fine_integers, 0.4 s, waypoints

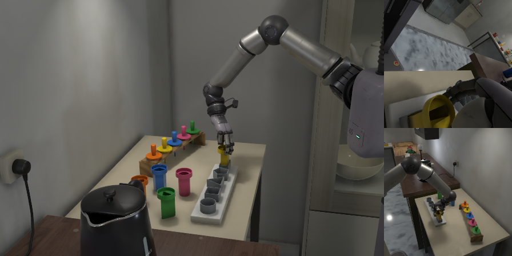R 423 -292 100, 1 0 -100, -18 98 0, 47, tips 13 8 105, 20 69 105, 5 68 105, -9 36 47. Base. Camera 651 1008 658, -8 -94 -34, -100 10 -2
42298,-29227,10018,-2868,31144,44,4747,1256,820,10466,2010,6863,10536,512,6790,10535,-904,3595,4676,0,0,0

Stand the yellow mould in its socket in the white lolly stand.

44388,-28526,11922,-714,31279,48,5781,1256,184,10465,2014,7517,10538,515,7551,10531,-856,3551,4710,-7,-17,1
